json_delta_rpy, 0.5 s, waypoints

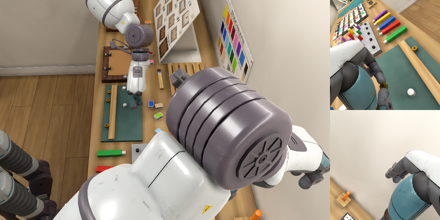R 518 -570 541, 0 0 -100, 100 0 0, 119, tips 21 -14 152, 30 130 154, 6 130 155. L 493 67 49, 0 -2 -100, 29 96 -2, 2, tips 24 -43 133, 27 -74 134, 9 -56 80. Base. Camera 285 -734 988, 25 60 -76, 94 -34 4

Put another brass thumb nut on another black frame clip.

{"right": {"position": {"x": -0.1, "y": -0.2, "z": 0.3}, "rotation": {"roll": -0.1, "pitch": 0.0, "yaw": 0.0}}, "left": {"position": {"x": -3.3, "y": 200.8, "z": 21.4}, "rotation": {"roll": 0.1, "pitch": 0.1, "yaw": 0.5}, "grip": 0.00, "thumb": {"thumb_x": 0.3, "thumb_y": -2.9, "thumb_z": -1.0}, "index": {"index_x": 0.6, "index_y": 2.1, "index_z": -1.8}, "middle": {"middle_x": 0.0, "middle_y": 0.0, "middle_z": 0.1}}, "base": {"forward": -0.1, "left": 0.1, "turn_left": 0.0}}
